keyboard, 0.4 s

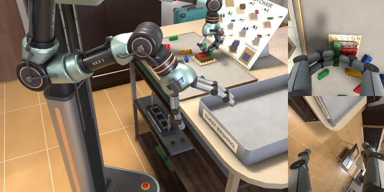R 138 469 570, 61 77 -17, 77 -63 -11, 126, tips 0 -75 146, 12 74 147, -12 74 147. L 293 657 1266, 0 100 0, -92 0 -40, 10, tips 0 15 129, 12 -12 130, -12 -12 130. Base. Camera 712, -2 59 81, 100 3 0

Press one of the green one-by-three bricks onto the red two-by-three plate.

L> d1 r19 w48 e15 z9 thumb 0 2 0 index 0 -3 0 middle 0 -3 0
